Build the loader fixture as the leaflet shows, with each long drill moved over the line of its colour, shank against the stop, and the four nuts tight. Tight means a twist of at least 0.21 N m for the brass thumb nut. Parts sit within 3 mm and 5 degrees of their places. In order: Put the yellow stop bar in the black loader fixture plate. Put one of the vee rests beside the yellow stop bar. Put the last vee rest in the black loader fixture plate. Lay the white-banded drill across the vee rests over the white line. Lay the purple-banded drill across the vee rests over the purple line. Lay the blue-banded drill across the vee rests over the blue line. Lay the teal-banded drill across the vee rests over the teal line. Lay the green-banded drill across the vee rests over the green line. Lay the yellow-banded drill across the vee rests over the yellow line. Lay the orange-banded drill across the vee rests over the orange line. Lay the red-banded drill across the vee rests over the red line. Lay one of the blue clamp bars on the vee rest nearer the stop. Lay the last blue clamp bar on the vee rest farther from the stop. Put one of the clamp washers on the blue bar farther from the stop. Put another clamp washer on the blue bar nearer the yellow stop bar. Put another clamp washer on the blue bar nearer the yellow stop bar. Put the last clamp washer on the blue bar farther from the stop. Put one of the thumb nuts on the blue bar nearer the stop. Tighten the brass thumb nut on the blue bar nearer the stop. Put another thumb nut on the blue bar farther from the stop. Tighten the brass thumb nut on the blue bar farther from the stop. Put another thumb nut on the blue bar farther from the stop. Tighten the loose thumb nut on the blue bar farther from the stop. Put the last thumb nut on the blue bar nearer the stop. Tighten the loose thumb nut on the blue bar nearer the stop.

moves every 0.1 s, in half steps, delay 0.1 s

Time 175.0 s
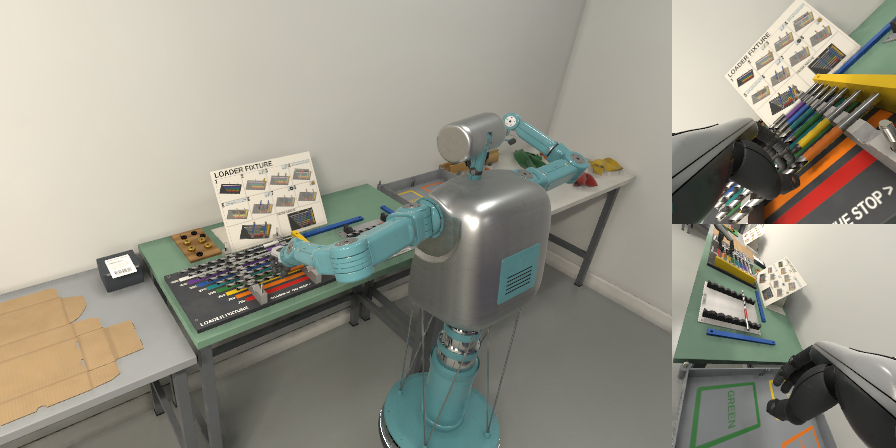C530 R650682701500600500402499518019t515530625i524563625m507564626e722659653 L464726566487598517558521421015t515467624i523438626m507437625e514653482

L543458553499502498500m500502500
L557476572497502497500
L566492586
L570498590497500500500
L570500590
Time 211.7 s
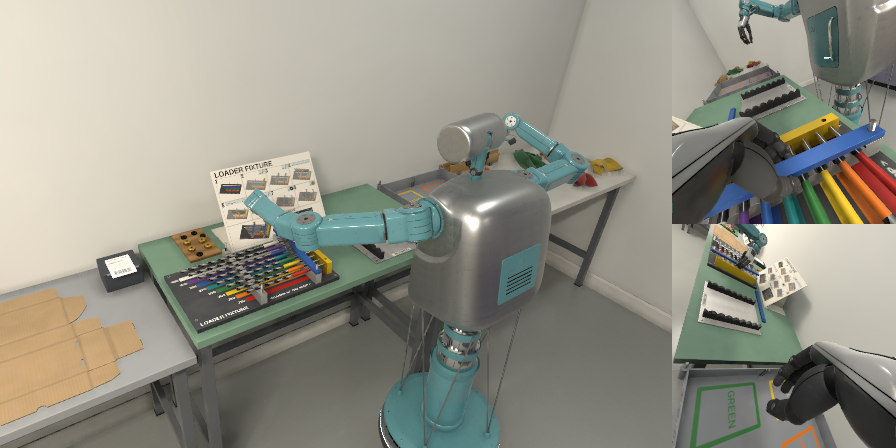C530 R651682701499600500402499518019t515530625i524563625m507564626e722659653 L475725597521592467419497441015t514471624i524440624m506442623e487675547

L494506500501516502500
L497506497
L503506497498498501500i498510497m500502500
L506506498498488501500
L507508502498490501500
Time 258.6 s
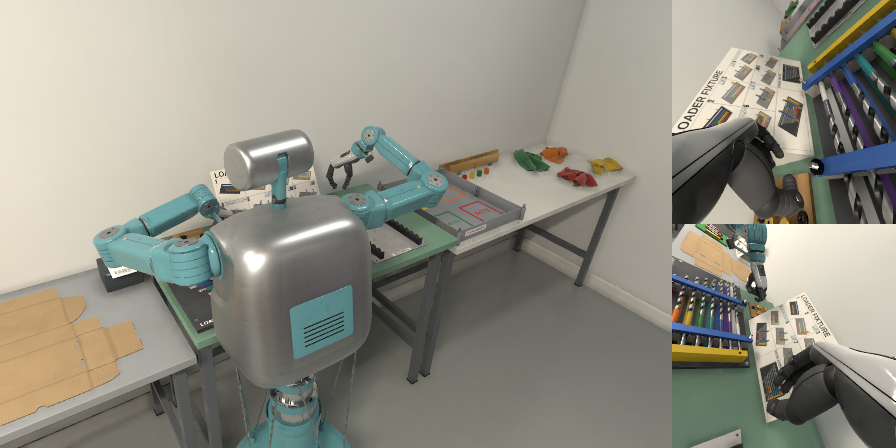C530 R511682642499600500402499519019t515530625i524563625m507564626e582659593 L409712600482598508460500408016t517475606i517431608m506456574e358678522

L418480561496488490500e498484504
L415494563498488489500
L415500563498486489500
L415504563496486490500
L418516561496486490500
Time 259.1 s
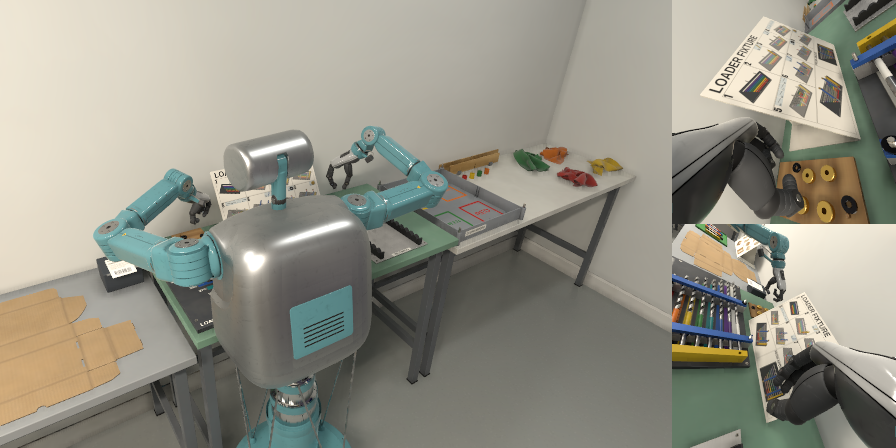C530 R511682642500600500402499519019t515530625i524563625m507564626e582659593 L387708615491600503471500404016t517475606i517431608m506456574e358674525

L422534557499488490500
L434556546499490493500
L449570536500492494500
L464572526500494497500
L476564518500494497500
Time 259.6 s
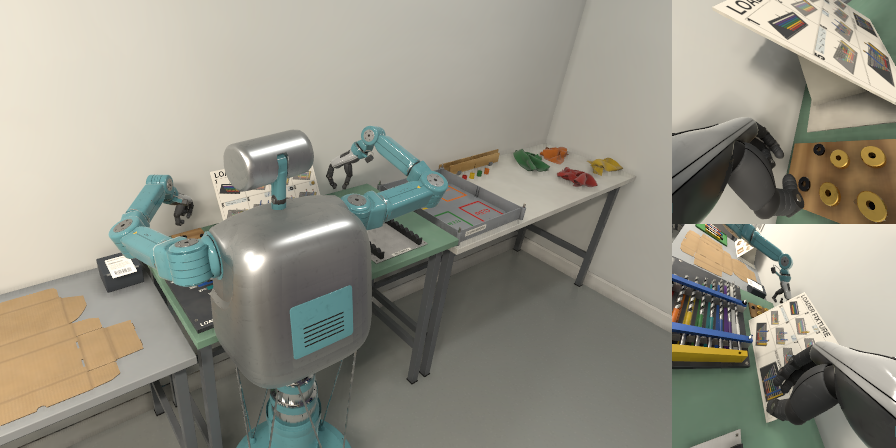C530 R511682642500600500402499519019t515530625i524563625m507564626e582659593 L371720627499600500480500402016t517475606i517431608m506456574e365677532

L485550510
L490534506
L494518502
hold
hold
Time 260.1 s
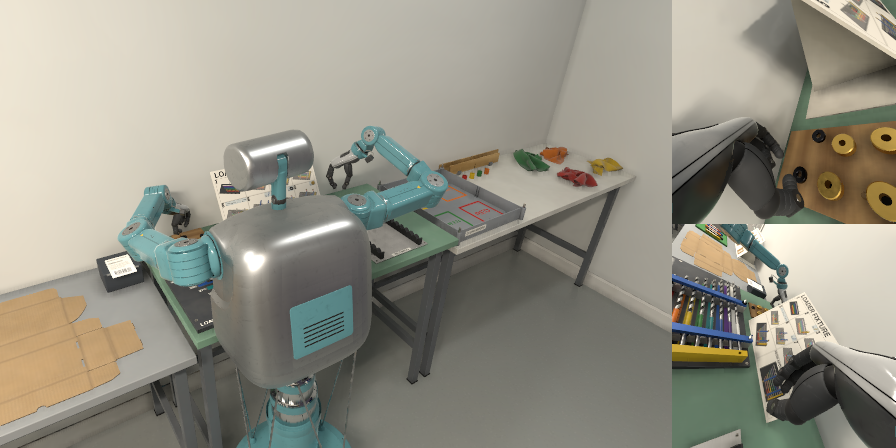C530 R511682642500600500402499519019t515530625i524563625m507564626e582659593 L367730629500600500482500402016t517475606i517431608m506456574e369681535

hold
L498516501
L498530501500498500500
L500536503
L498532501
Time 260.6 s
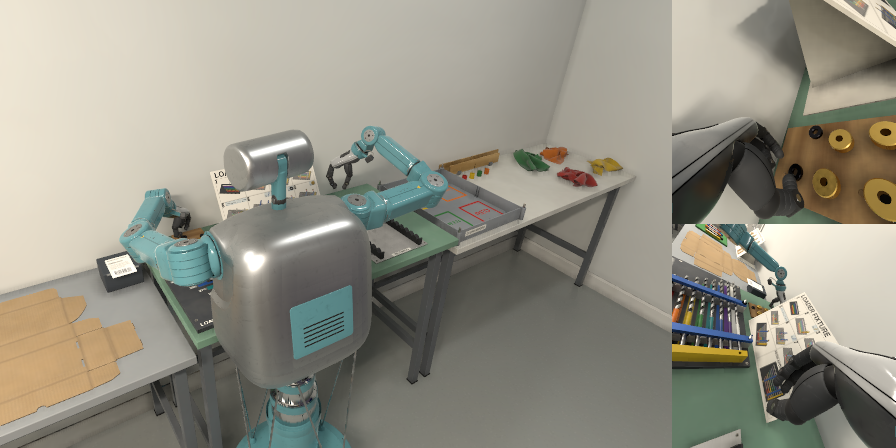C530 R511682642499600500402499519019t515530625i524563625m507564626e582659593 L367734630500600500483500402016t517475606i517431608m506456574e370682535

L500528500
L500520500
L500510500
hold
hold
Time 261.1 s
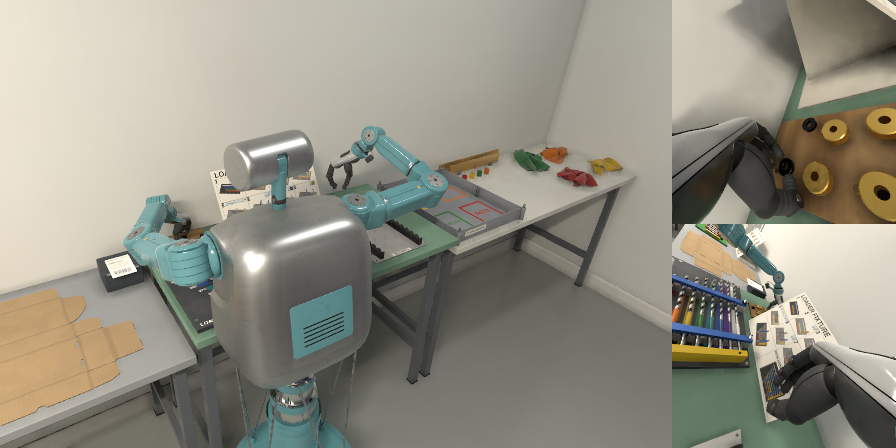C530 R511682642499600500402499519019t515530625i524563625m507564626e582659593 L367739630500600500483500402016t517475606i517431608m506456574e372685536

Lt501495500i501505500
hold
L500502500i501505500
Li500505500
Lt500503500i500501500
Lt500500499i500502499m500500499
Lt500499498m500500497
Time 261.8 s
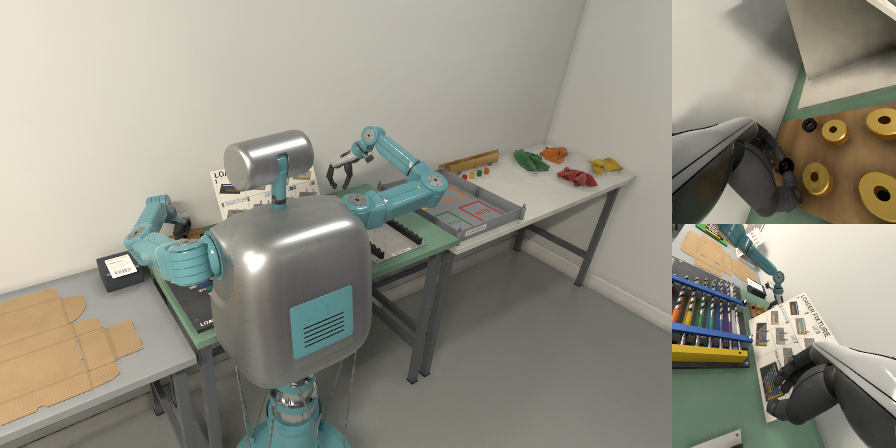C530 R511682642499600500402499519019t515530625i524563625m507564626e582659593 L367739630500600500483500402011t517472607i518437608m506456574e372685536

Lt500496499i500503499
Lm500500497
Li500503499m500500497
Lt500497499i500504499m500500497
Lm500500497
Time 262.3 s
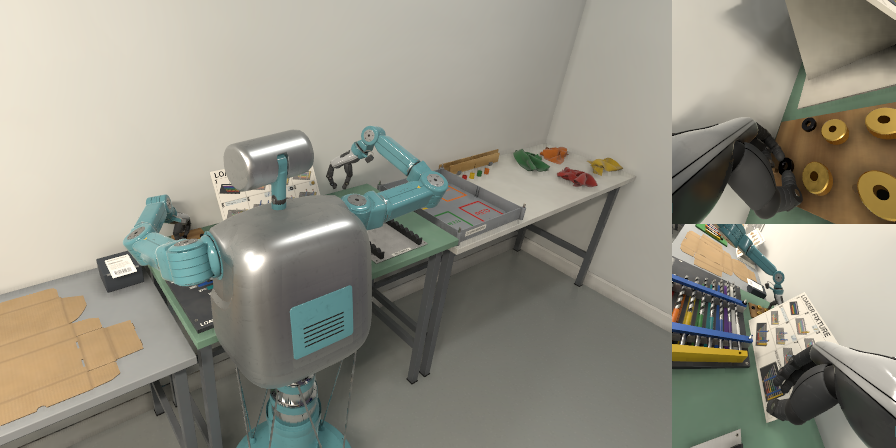C530 R511682642499600500402499519019t515530625i524563625m507564626e582659593 L367739630500600500483500402009t517470606i518437607m506456569e372685536

Lm500500497
L500498500
L500480500i501504499m500500497
L500454500e486476499
L500422500e480458496
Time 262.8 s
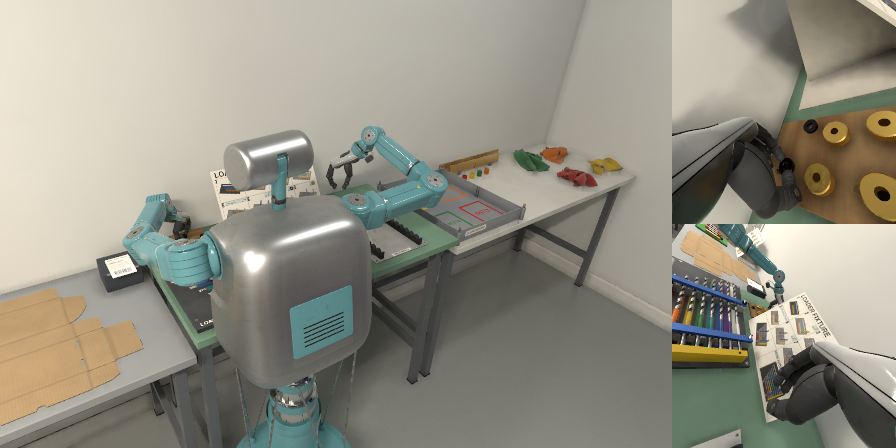C530 R511682642500600500402499519019t515530625i524563625m507564626e582659593 L367736630500600500483500402009t517470606i518437608m506456565e371684536

L505404496e476454494
L524406479
L548426461
L568456444t500497499i500505498m500499500
L581484432
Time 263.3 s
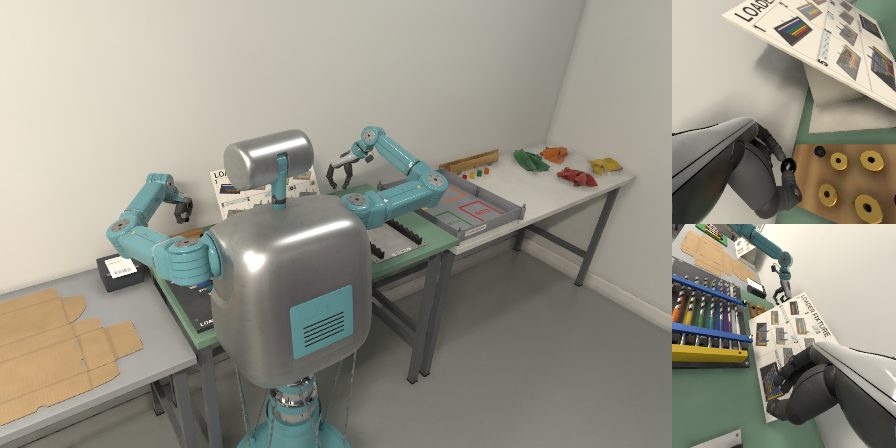C530 R511682642499600500402499519019t515530625i524563625m507564626e582659593 L374715624500600501483501401008t517470606i518437608m506456564e363676531

L586500428
L586502428e477508464
L587502430
L591502431
L596500440
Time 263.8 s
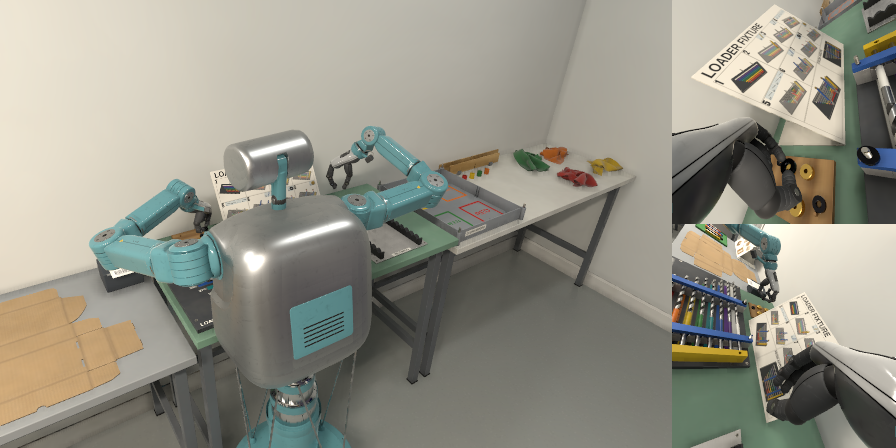C530 R511682642499600500402499519019t515530625i524563625m507564626e582659593 L396714606499600501483501401009t517470607i518438608m506455564e356678520

L600500453
L607502477
L609502501
L606500525e560498575
L599498544
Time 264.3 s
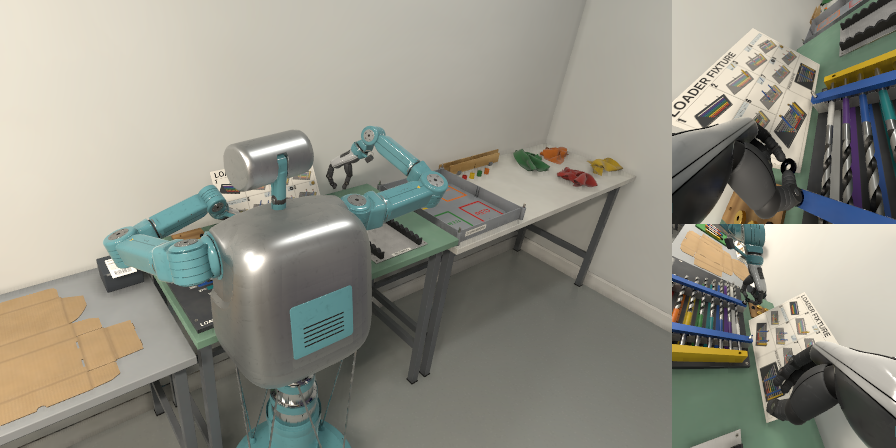C530 R511682642500600500402499519019t515530625i524563625m507564626e582659593 L423715599500600500483500401009t517470607i518438608m506455564e362682527

L592498561
L587500570
L581500573500500500500e583484563
L576500569e577462555
L564504559e564448543
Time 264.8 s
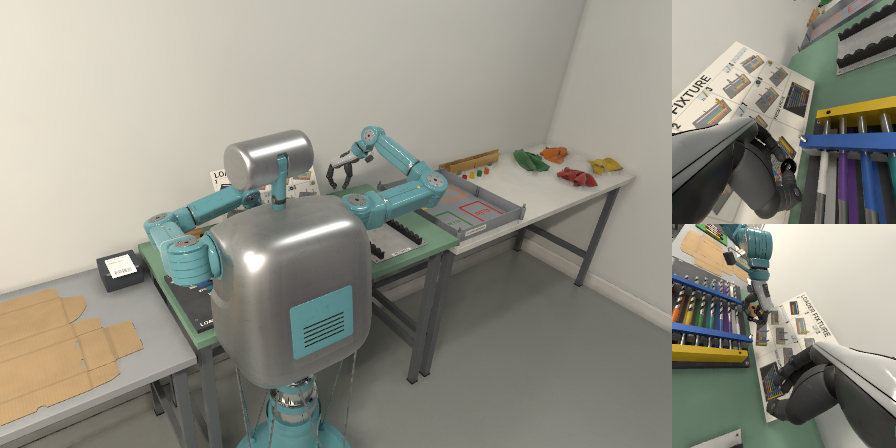C530 R511682642500600500402500519019t515530625i524563625m507564626e582659593 L446715615500600499483499401009t517470607i518438608m506455564e382679546

L549508548e552452532
L528514529e530472516
L512518514e511488506
L501514504
hold
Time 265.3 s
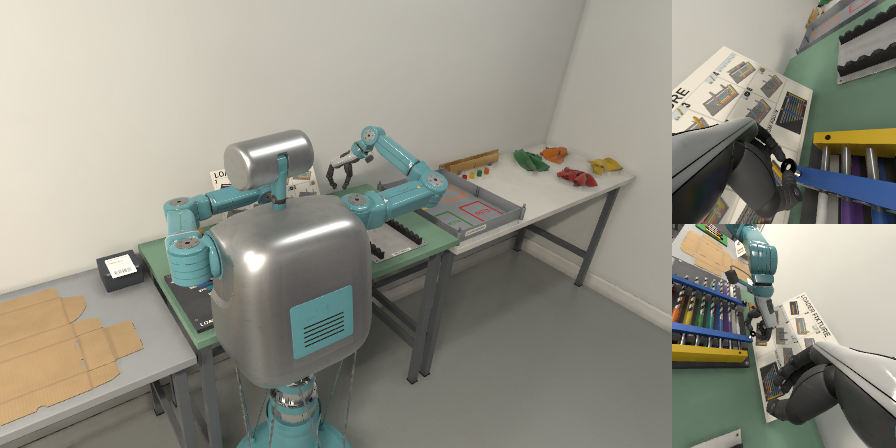C530 R511682642500600500402500519019t515530625i524563625m507564626e582659593 L455718624500600499483499401009t517470607i518438608m506455564e394670553

hold
hold
L497506500
L496512501
L496516501
L497518500
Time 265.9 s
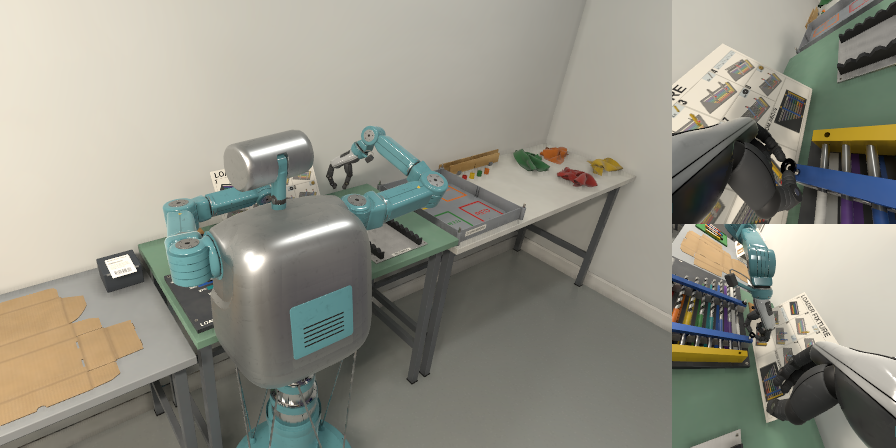C530 R511682642499600500402499519019t515530625i524563625m507564626e582659593 L455720624500600500483500401009t517470607i518438608m506455564e394671553

L499522498
L500524500t500498498i501504498m500500501
Lt500498499m500501502
L500506500
Lm500501502
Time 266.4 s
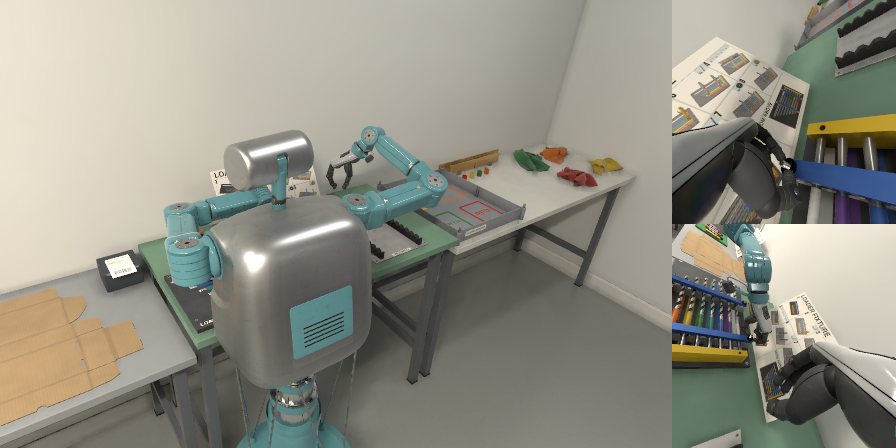C530 R511682642499600500402499519019t515530625i524563625m507564626e582659593 L454724624500600500483500401008t518470607i518438608m506456566e394674553

Lm500500502
hold
Rt500499500i500502501m500499499 L500500500
Rt499491502i499513503m499492494
Rt499476502i496528503m498481476
Rt500464499i493535499m499482462
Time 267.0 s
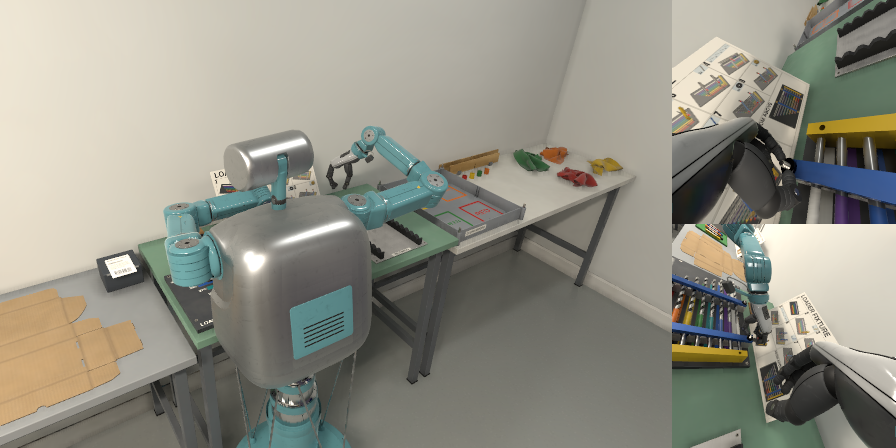C530 R511682642499600500402499519024t515525626i524571627m506559622e582659593 L454724624500600500483500401008t518470607i518438608m506456568e394674553

Rt501467496i494529495m500490460
Ri495516495m501497475
Rm501500487
Rt500496499
Rm500500497
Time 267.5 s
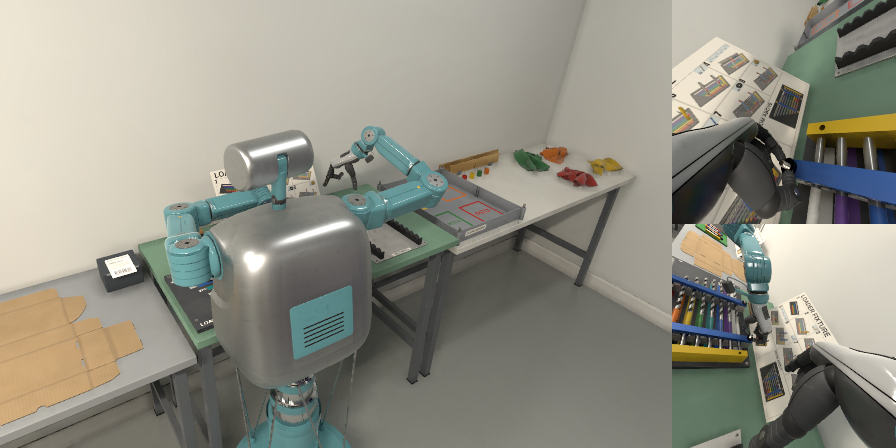C530 R511682642499600500402499519068t515489623i516601625m506543576e582659593 L454724624500600500483500401008t518470607i518438608m506456568e394674553

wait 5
Li500503499
Lt500499499i500502499
Lt500501500i501500500
Li500499500
Lt500502500i500498500
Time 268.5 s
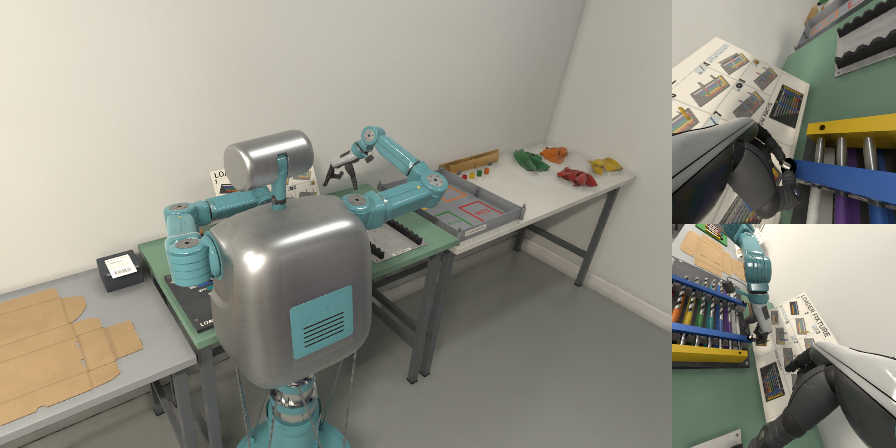C530 R511682642499600500402499519070t515487623i516601625m506543575e582659593 L454724624500600500483500401008t518470607i518438608m506456568e394674553

Lt500503500i499496500m500500501
Lt499504500i499494500m500500503
Lm500500505
hold
Lm500500503
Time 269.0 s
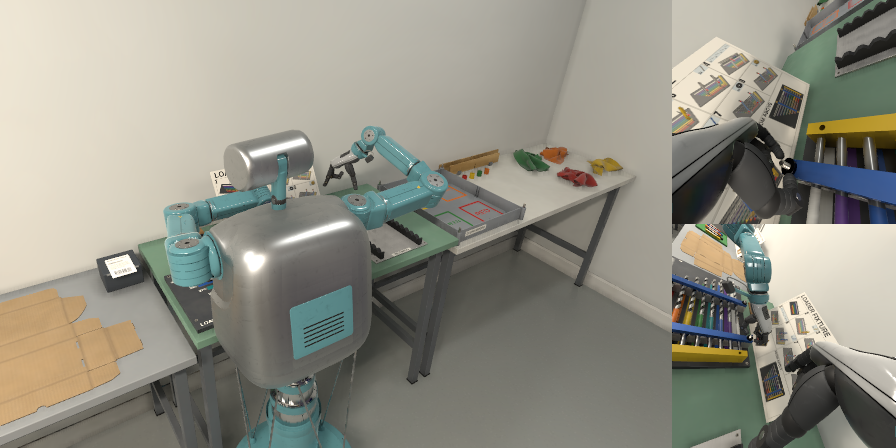C530 R511682642499600500402499519070t515487623i516601625m506543575e582659593 L454724624500600500483500401016t517474607i517432608m506456571e394674553

hold
Lm500500501
hold
L500486500
L499466498
L481454484
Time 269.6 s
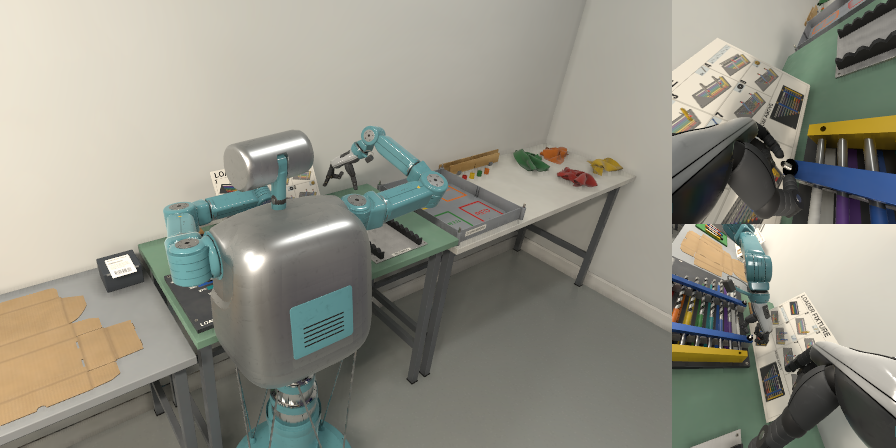C530 R511682642499600500402499519070t515487623i516601625m506543575e582659593 L454722624500600500483500401017t517475607i517431608m506456574e394673553

L454454463e441472477
R480500489502502499500 L432462443e416476461
R450500472504504499500 L420470432e407482448
R422500459504508499500 L416476430
R406498449506508500500 L414476429
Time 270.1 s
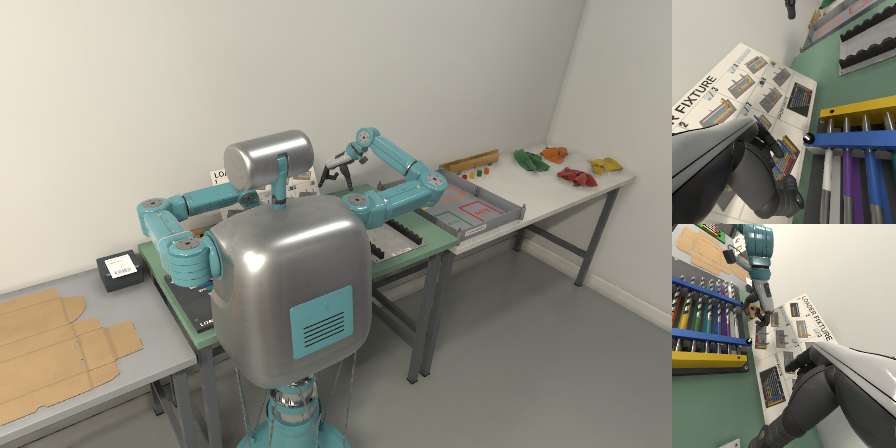C530 R504682639500600502402500521070t515487623i516601625m506543575e581659594 L440712612500600501483501401017t517475607i517431608m506456574e378668546

R398500446507508499500 L416476427497502500500
R396500444507510499500 L417474429
R396500444507510499500 L416476430e431484414
R396500444506510498500t500504502i499500500 L414476429e436482407
R396500444506510498500t500501501i499504499e410474567 L416476427e442484399
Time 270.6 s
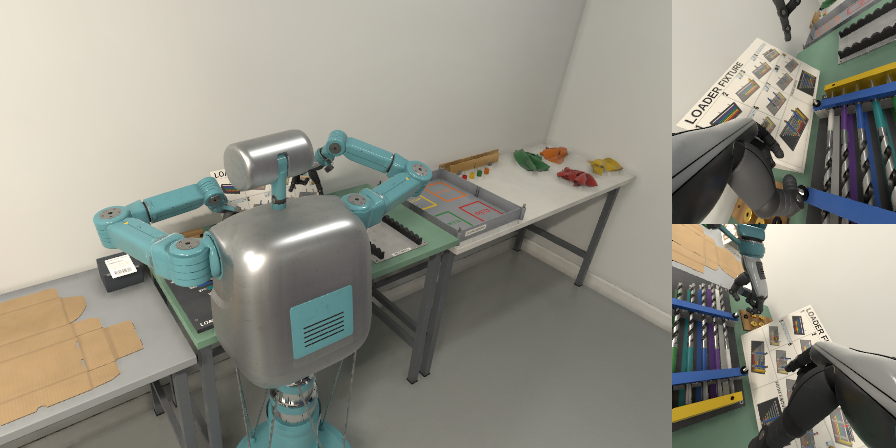C530 R478682625502600508404500529070t515488623i516601625m506543575e570656606 L418706593500600500482500402017t517475607i517431608m506456574e358665526

R396500447506510500500t500504502i500501500e396470566 L416476427e451486394
R394500454506510500500t500501500i500503499e381468555 L416474430
R391502459506510498500t500502500i500499500e365470548 L416476430
R387500473506512498500t500504501i500497501e361470535 L416476430500502500500
R385500483504514499500t500512503i500489503m500500497e365476521 L417476429
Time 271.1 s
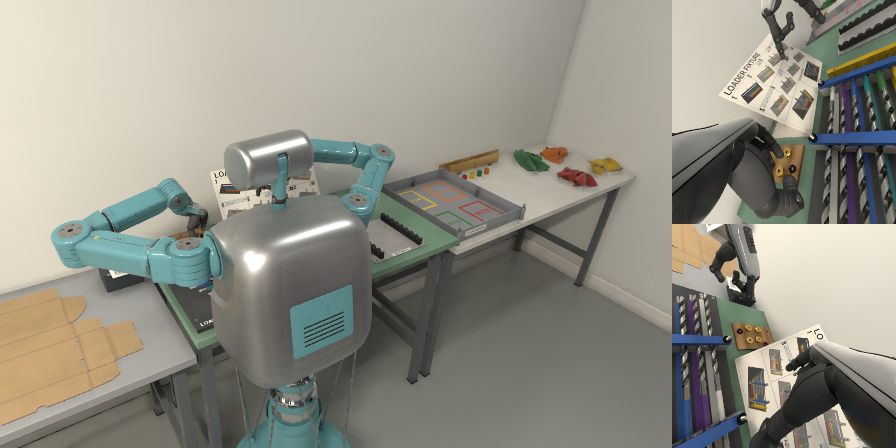C530 R450682613506599513407500537067t515491624i515602625m506543575e541649622 L396699575500600500482500402017t517475607i517431608m506456574e346662498

R385500496504514499500t500505501i500493501m500500499e369480508 L417474429
R386500512507514499500i500497500e374484495 L416474430
R389500527507514499500t500504498i500496498m500500501e389490488 L416476430
R390500537504514499500t500506497i500498498e396496481 L416474430
R395500546503516500500t500509494m500500501e405498476 L417476429
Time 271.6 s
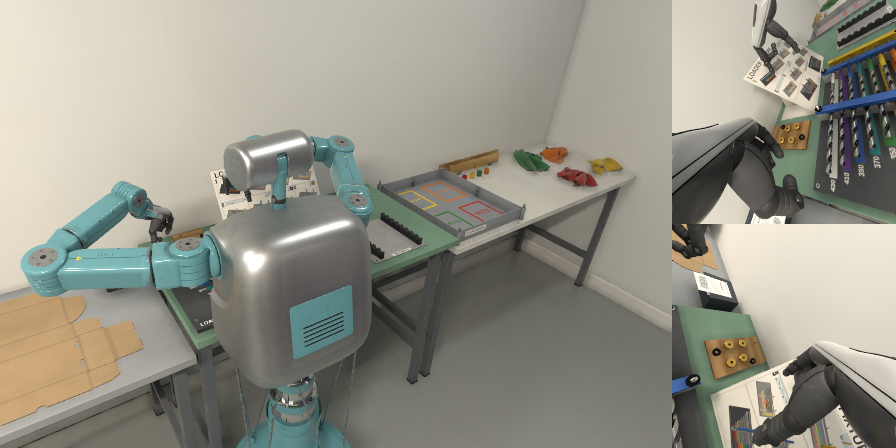C530 R420682615510598516413500549052t515500625i515591627m506543574e508644623 L374693556500600501481501402017t517475607i517431608m506456574e345659468

R398502554503516500500t500510487i500495490e409502471 L417476429
R399500558503514500500t500511484i500489483e410504464 L416476430
R401504559504514499500t501510487i501489483e403504452 L419476430
R410526554504514499500t501512493i501491490 L419476430
R424556547503512500500t501510498i501490497 L418476433
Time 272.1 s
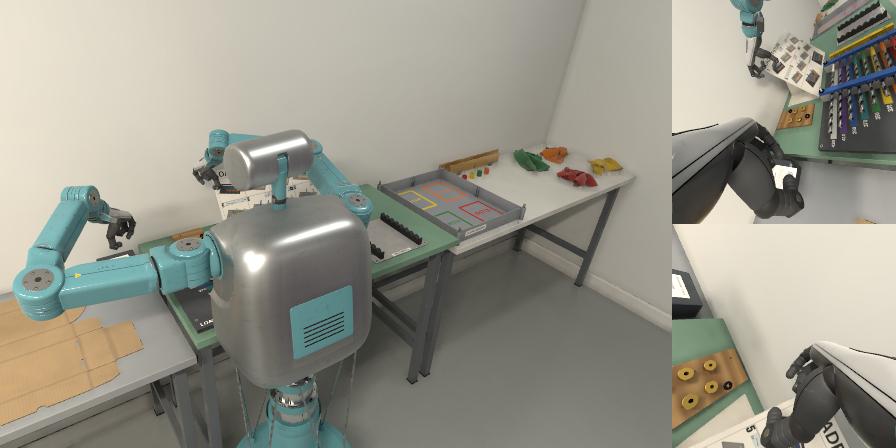C530 R394683629514598517421501561029t516516608i516578609m506543574e482644614 L353686538500600501481501402017t517475607i517431608m506456574e353658448

R449586533t500502499i500497499m500500499 L426480439
R476606521503502503500t500503498i501495498m500500497 L439482447
R494616511t500499500i500497500m500501500 L459488464
R501618504501500502500t500501500m500500501e502556506 L481494484
R501610502t501502501
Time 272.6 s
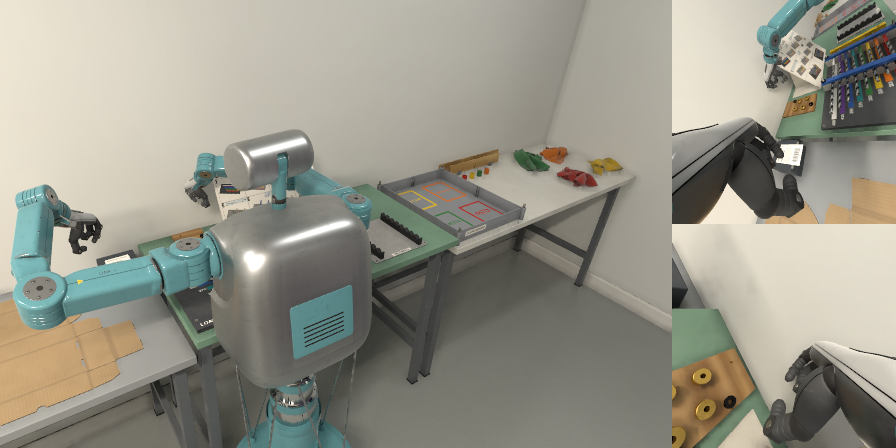C530 R385707634514597517424500564018t516523606i517569607m506544573e470656608 L337682525500600500481501402017t517475607i517431608m506456574e357658441

R501598502t501503499i501497499m500500499
R501580502t500501500i500499500m501500500e498554494
R500562500t500502499i500497499e498546494
R500538500t500500501i500501501m500500501 L501500502500502500500
R500516500
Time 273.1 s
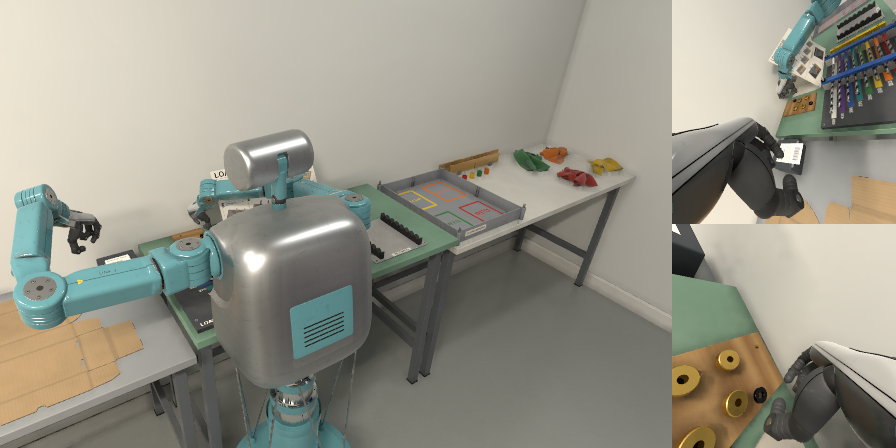C530 R385729634514597517424500565014t517526606i517567607m507543574e469670606 L337682525500600500481500402017t517475607i517431608m506456574e357658441

hold
hold
hold
R500516500
R499530498
R499536498e495534488
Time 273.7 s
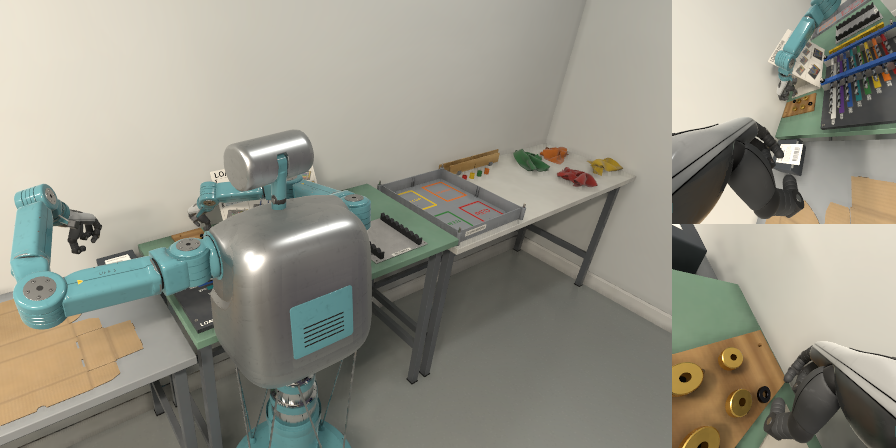C530 R385731635514597517424500565015t517526607i518568608m506544574e469671606 L337682525500600500480500402017t517475607i517431608m506456574e357658441

R500534500
R502528499
R500520500502500499500
R500512500
hold
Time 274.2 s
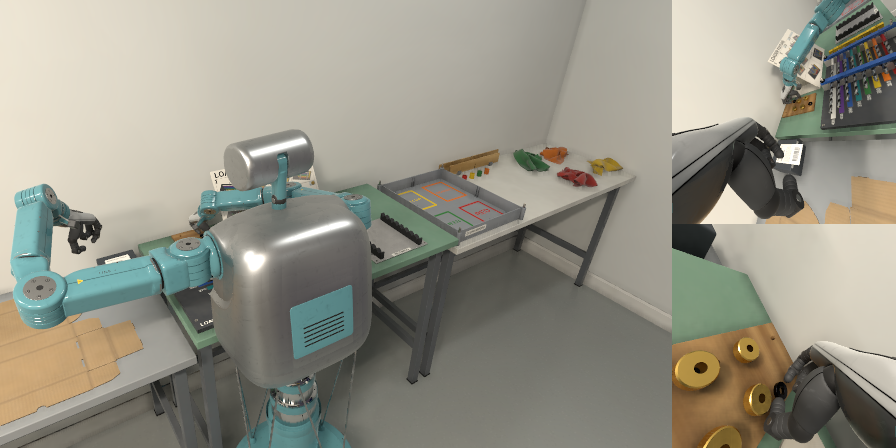C530 R385738634515597517424500565015t517526607i518568608m506544574e468677604 L337682525500600500480500402017t517475607i517431608m506456574e357658441

hold
Rt500503499i500498500
Rt500505500i500495501
hold
Ri500496501
Rt500499500
